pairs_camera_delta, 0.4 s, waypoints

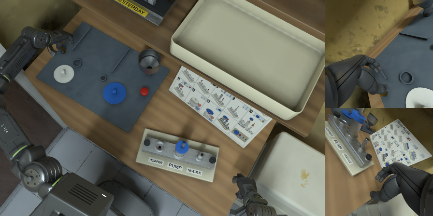R 278 298 1102, -5 33 94, -4 -94 33, 33, tips 13 17 104, 20 62 105, 5 62 105, -8 34 55, -18 32 50. L -421 -270 1299, -4 35 94, -60 74 -30, 40, tips 12 -13 105, 20 -65 106, 6 -66 106, -9 -34 56, -17 -33 50. Base. Camera 1251, 5 -33 -94

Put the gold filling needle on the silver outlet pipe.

R: position x=+0 y=+0 z=+0 grip=+1 thumb thumb_x=+1 thumb_y=+0 thumb_z=+0 index index_x=+0 index_y=+0 index_z=+0 middle middle_x=+0 middle_y=-1 middle_z=-1 ring ring_x=+0 ring_y=+0 ring_z=+0 little little_x=+0 little_y=+0 little_z=+0 | L: position x=-45 y=-17 z=+39 rotation rx=+1.2 ry=-3.2 rz=-6.9 thumb thumb_x=+0 thumb_y=+0 thumb_z=+0 index index_x=+0 index_y=+1 index_z=+0 middle middle_x=+0 middle_y=+0 middle_z=+0 ring ring_x=+0 ring_y=+0 ring_z=+0 little little_x=+0 little_y=+0 little_z=+0 | base forward=+0 left=+0 turn_left=+0.0
